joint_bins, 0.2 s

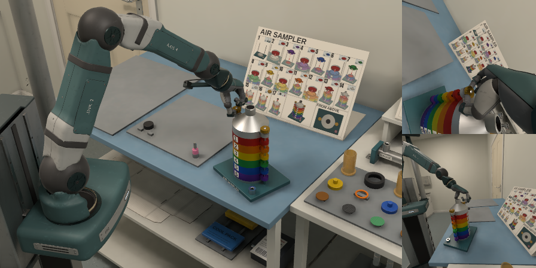R joints -56 21 109 11 -22, 379 473 201, 22 -7 -97, 29 96 0, 9, tips 17 30 106, 18 65 107, 6 44 73. Torso joints 670. Base. Camera 658 -908 1085, -23 80 -56, 97 24 -6

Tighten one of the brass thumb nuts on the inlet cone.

128 128 128 128 129 0 130 135 123 129 123 124 128 128 127 128 128 128 128
